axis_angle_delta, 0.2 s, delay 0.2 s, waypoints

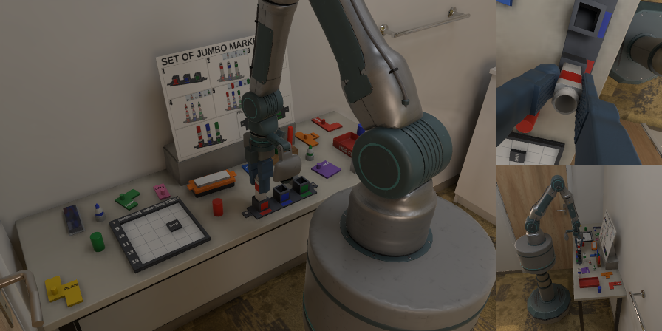R 404 -42 83, -1 -1 -100, -98 20 0, 23. Base. Camera -233 610 784, 60 -56 -57, -70 -72 -2

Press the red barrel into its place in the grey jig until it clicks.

position: 0.0 0.0 -1.3; rotation: 0.98 -0.19 0.03 0.5; gripper: 0.8
base: 0.0 -0.1 0.0
